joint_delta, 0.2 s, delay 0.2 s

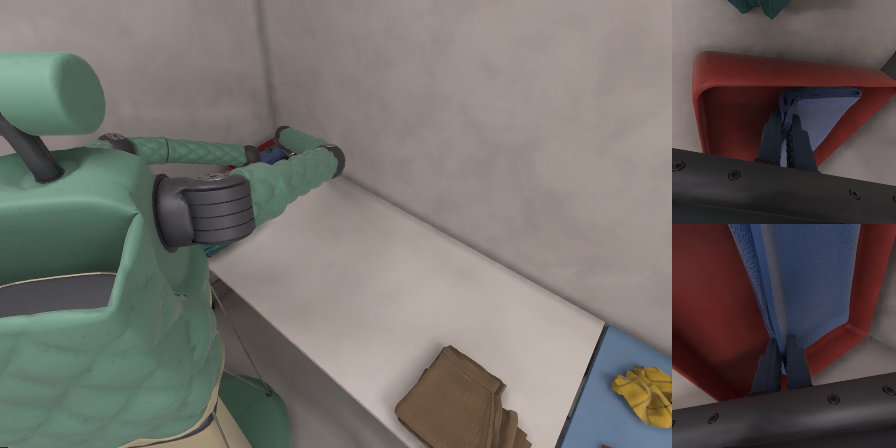R joints 61 34 -81 54 61 -39 -97, 1059 -378 33, 55 6 -84, 67 57 48, 8. L joints 73 -6 -112 54 49 -57 -147, 930 -225 34, 54 5 -84, 63 63 45, 8. Torso joints 862. Base. Camera -469 -400 1124, 68 -10 -73, -15 -99 0

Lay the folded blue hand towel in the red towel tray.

R488517510519496527506499 L501489486503475483522501
